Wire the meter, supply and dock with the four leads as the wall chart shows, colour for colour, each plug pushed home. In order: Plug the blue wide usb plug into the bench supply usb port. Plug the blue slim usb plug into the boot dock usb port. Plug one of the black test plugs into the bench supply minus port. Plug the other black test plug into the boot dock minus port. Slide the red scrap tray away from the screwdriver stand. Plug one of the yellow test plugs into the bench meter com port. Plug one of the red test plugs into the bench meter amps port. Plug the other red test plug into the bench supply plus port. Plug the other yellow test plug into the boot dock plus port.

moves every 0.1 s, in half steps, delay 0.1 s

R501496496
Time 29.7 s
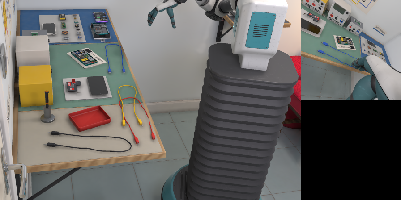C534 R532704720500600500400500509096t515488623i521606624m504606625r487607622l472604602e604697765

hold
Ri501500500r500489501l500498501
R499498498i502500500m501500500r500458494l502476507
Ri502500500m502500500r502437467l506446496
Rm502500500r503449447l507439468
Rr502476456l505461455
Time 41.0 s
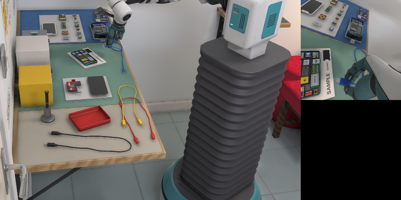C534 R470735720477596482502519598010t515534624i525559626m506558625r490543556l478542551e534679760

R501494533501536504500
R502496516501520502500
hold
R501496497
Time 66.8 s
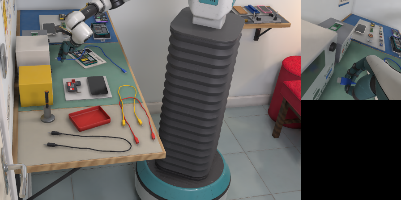C534 R417743689464593490476501597010t513535624i524559626m507560625r490543556l478542551e473682738

hold
R503496501l501500500
R503496508 B500500502
R502496516500504500500 B500499506
R503496526 B501498511
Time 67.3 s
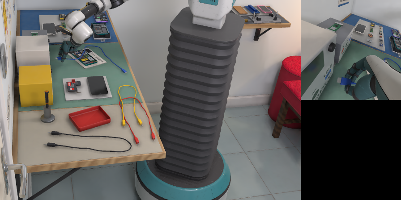C534 R417742689464593490476501597010t513535624i524559626m506560625r490543556l478542551e472681739

R503498537500506500500 B502497515
R503498544500508500500 B502497518
R504496547500510500500 B502497520
R505496549500508500500 B502496521
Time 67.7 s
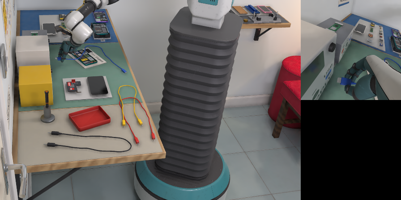C534 R416743689464593490477501597010t513535624i524559626m506560625r490543556l478542551e467674738

R508496550500508500500 B502496521
R506496547500508500500t504520493 B502497519
R505496543500508500500 B502497517
R504496535502506499500 B501498514
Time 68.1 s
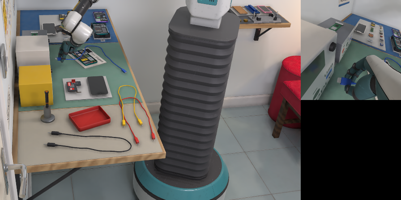C534 R416743689464593490476501597010t513535624i524559626m506560625r490543556l478542551e462665736

R502496525502504499500 B501499510
R503496514 B500499505
R504494505500502500500
hold
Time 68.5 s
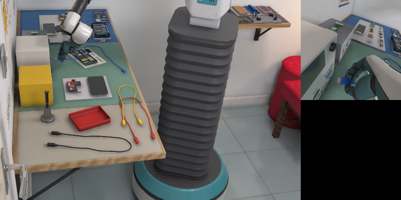C534 R416743689464593491476501597010t513535624i524559626m506560625r490543556l478542551e458659733

hold
hold
hold
R493496498499510492500
R486498497498518484500
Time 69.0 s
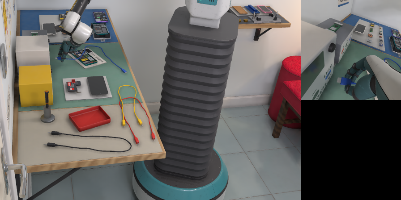C534 R416742689464593491477501597010t513535624i524559626m506560625r490543556l478542551e458659733

R482498496499524479500
R483496493499524479500t504521493i497488496m500492497
R485494493499524479500
R487494492500522481500
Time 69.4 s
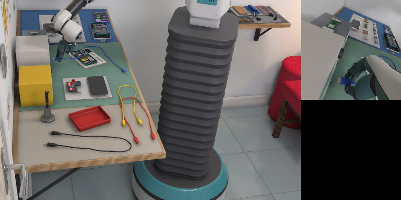C534 R413743688475597494492504600010t513535624i524559626m506560625r490543556l478542551e460665730

R492496495502514489500
R494496496t503519494i498488496m499492497
R497496499
R497496499
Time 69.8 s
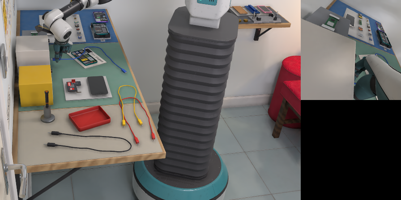C534 R411743687484599497502503600010t513535625i524560626m506560625r490543556l478542551e461671725

R496496499
R496496499
R495496498
R495496498
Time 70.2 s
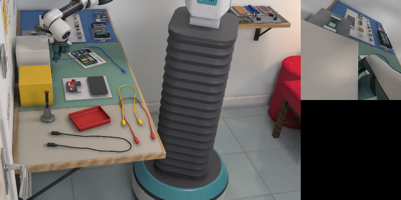C534 R410742687483599497502503600010t513535625i524560626m506560625r490543556l478542551e461671725

R494496494503500501500
R493496492t504522492i498486495m500490496
R495496491503500501500t505524491i497485495m500489495
Rt505526489i497484494m500488494
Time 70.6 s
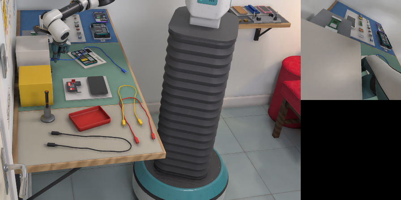C534 R409742687483599498502502600009t512536625i524560626m506560626r490543556l478542551e462673723

hold
R495496498
Rm499487494
R494494496
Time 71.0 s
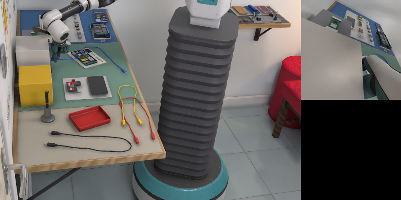C534 R409742687484599499503501600009t512537624i525560627m506561626r490543556l478542551e462674722

R491494493501500502500
R488494490
R484494486
R484494486501498504500
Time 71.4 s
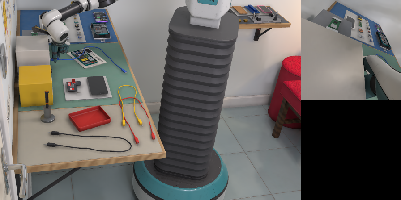C534 R408742686484599500503501600009t511537624i525560627m505562626r490543556l478542551e462674721

hold
hold
hold
R483494487
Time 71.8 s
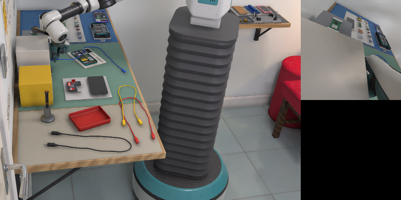C534 R408742686484599501503499600008t510538623i525561627m505563626r490543556l478542551e462675719

R479492484501498504500
hold
hold
hold
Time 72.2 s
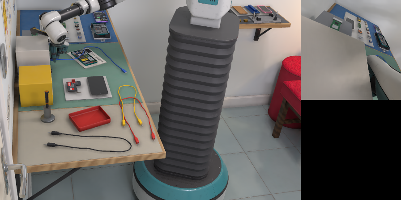C534 R408742686484599503504498600008t509540623i525562627m504564627r490543556l478542551e463676717

R479492484
R474490482
R474490482
hold
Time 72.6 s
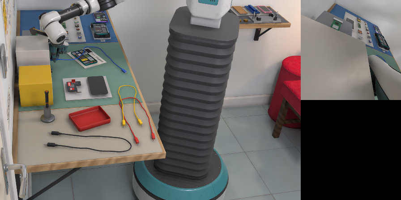C534 R407742685485599503504497600008t509541623i525562627m504566627r490543556l478542551e463677715

R481492483
hold
hold
R486492486491496505500
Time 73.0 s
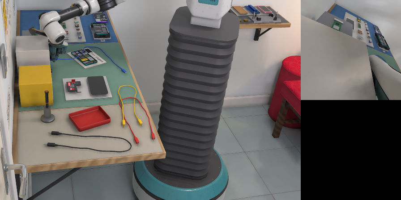C534 R407742685485599503504497600008t509541623i525563627m504566627r490543556l478542551e463677715

R491494488486496503500
R498494494
R502496499492496503500
R507496502
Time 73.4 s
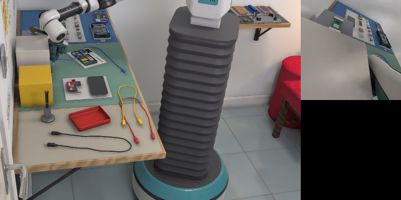C534 R407742685485599498504502600008t511540623i525563627m504564626r490543556l478542551e462675718

R510496505
R510498505
Rt505520492i496484494m500487495
Rt505523491i496483494
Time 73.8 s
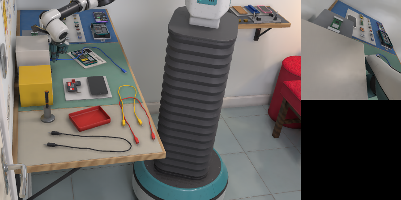C534 R408742686483599497503504600009t513538624i526561627m505561626r490543556l478542551e461672722

Rt505524490m500487494
Rt505525490
R504496501t504522492i495486495m500489495r500500501l500500501
R502496499t503509496i497494497m500496497r500500503l501499503
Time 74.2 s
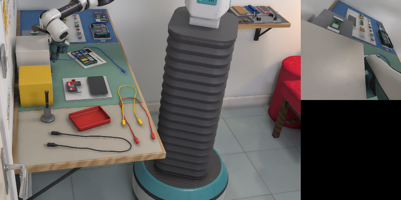C534 R408742686483598496503504600009t513537624i526560627m506561626r490543556l478542551e461672723

Rt502494499i499504498m500505499r500496506l501498507
R502498499t502489500i500508499m500508500r500497508l501497506
Rt502488500i499508499m500508500l500499505
R501496502t501491501i498506500m500505501r500500504l500499503
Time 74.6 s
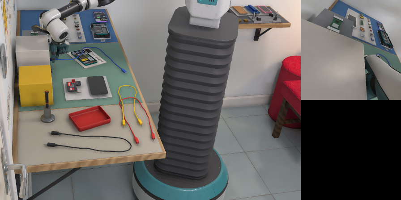C534 R408742686483599496503504600022t515530624i525566625m506566625r490540563l479539557e461673722

Rt500497500i499502500m500501500
R503496501
R509486501502496499500t500505500m500499500
R518466502504488499500t501512498i499496499m500496499r500500498l500501499
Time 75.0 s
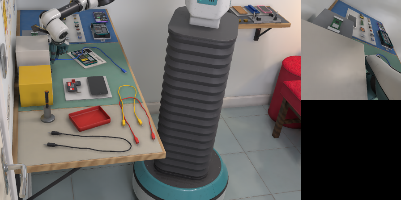C534 R408742686483599496503504600030t515524624i524569625m506569625r490540566l479539559e461672722

R535446496508474497500t500504500i500498500m500498500r500501500l500501500
R558440483512456491500t501510497i499493499m500494498r500500498l500501498
R575448471513442489500t499499500i500501500m500499500r500500501l501500501
R580464463510436488500t499495501i500501500m500501500
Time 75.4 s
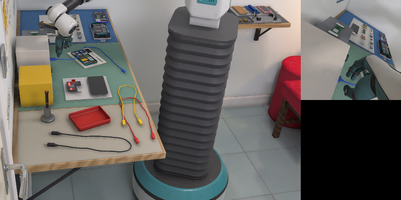C534 R416733684487599499481498598016t516534623i523565625m506564624r490540565l478540558e459665727

R574478458509434488500t499492502i501502501m500503501
R566486459505436490500
R560490459503436490500
R555494457504434492500
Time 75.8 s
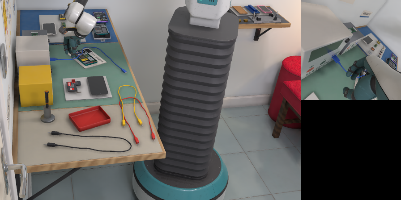C534 R430729677494600500439496580024t515527624i524567625m506567625r490540566l479539560e457656730

R550496456504434494500
R548498457504434494500
R548498457502434495500
R548498455502434495500
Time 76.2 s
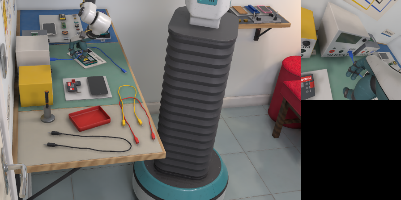C534 R440729668498600502410498544025t515527624i524566625m506567625r490540566l479539560e456653730

R548498455502436495500
R548500455504434494500
R549500453502434495500
R552500449501434496500
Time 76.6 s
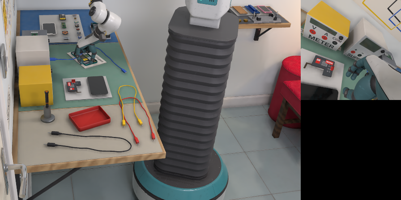C534 R449729660501600504400501500025t515527624i524566625m506567625r490540566l479539560e456650729

R555498451499434496500
R559498447497434497500
R563498445494436496500
R570498441490436495500
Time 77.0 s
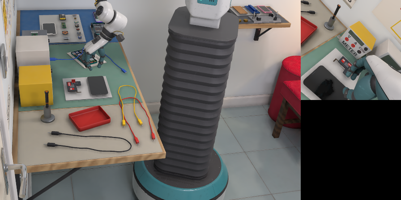C534 R460729650502600504410503456025t515527624i524566625m506567625r490540566l479539560e456651730

R566496447489440498500
R559498451489448498500
R541498466491464499500
R521498482496482499500
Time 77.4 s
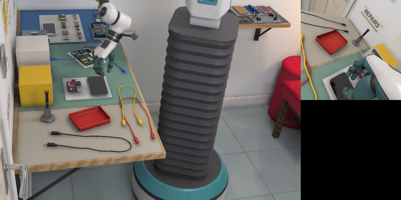C534 R472729640503600498434501425025t515527624i524566625m506567625r490540566l479539560e458658731

hold
hold
hold
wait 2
R503500497
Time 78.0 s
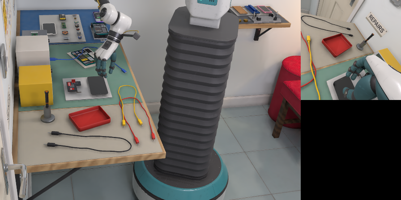C534 R474729639504600497438500422025t515527624i524566625m506567625r490540566l479539560e458660731

hold
hold
hold
B500502496
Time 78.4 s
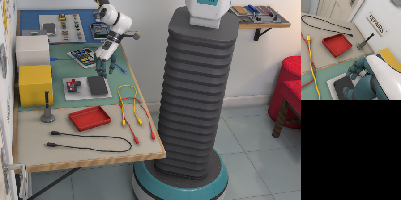C534 R474729639504600497438500422025t515527624i524566625m506567625r490540566l479539560e459661732

B498507486
B497515471
B495522455
B495529443
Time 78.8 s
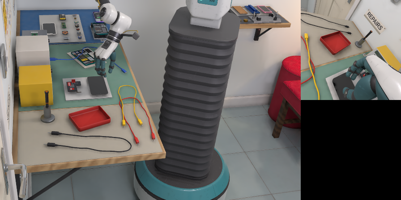C534 R473730643504600497435500424025t515527624i524566625m506567625r490540566l479539560e463661737

B494533434
B494536428
B494537427
B494536430
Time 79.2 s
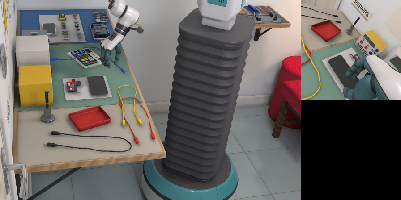C534 R478729663503600496422500438025t515527624i524566625m506567625r490540566l479539560e484662757

B494533434
R499500496500500500500 B495527444
B496521456
B497514472
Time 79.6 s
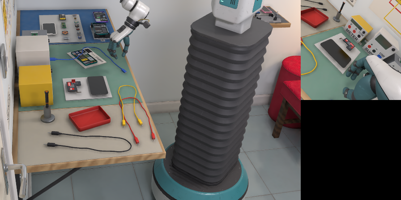C534 R485729683502600495411499454025t515527624i524566625m506567625r490540566l479539560e509661774

B498507487
hold
hold
hold
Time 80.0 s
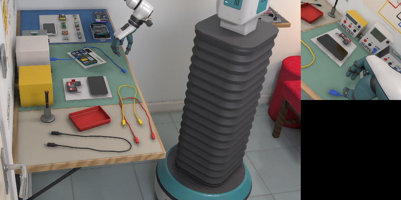C534 R487729688502600495409500459025t515527624i524566625m506567625r490540566l479539560e516661778

hold
hold
hold
hold
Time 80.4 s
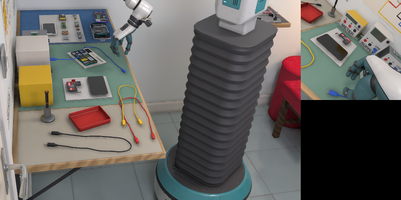C534 R487729688502600495409500458025t515527624i524566625m506567625r490540566l479539560e516661778

hold
hold
R507522508
R514546516501500497500
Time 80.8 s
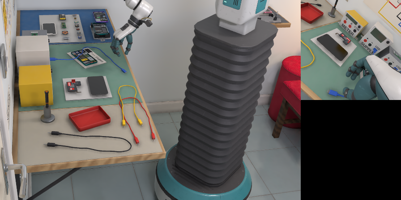C534 R487729688502600495409500458025t515527624i524566625m506567625r490540566l479539560e516661778

R514560514
R506554506499498498500
R502534499
hold
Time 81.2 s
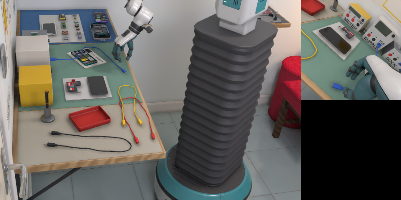C534 R489740691503600495409501458025t515527624i524566625m506567625r490540566l479539560e520668779

hold
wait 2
R502498499
R502508499500502500500
R502528499
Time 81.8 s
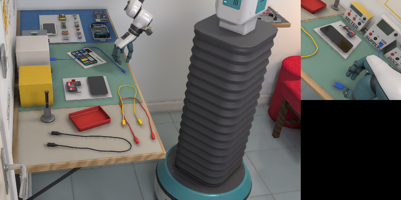C534 R489742691503600495409501458025t515527624i524566625m506567625r490540566l479539560e521670779

R502542499
R502544499
R501536497
R501526497
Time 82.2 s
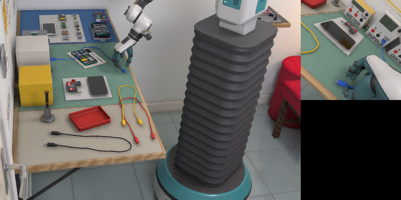C534 R489749691503600495409501458025t515527624i524566625m506567625r490540566l479539560e526678779

R501514497
hold
hold
Rt500505500i500495500m500497501
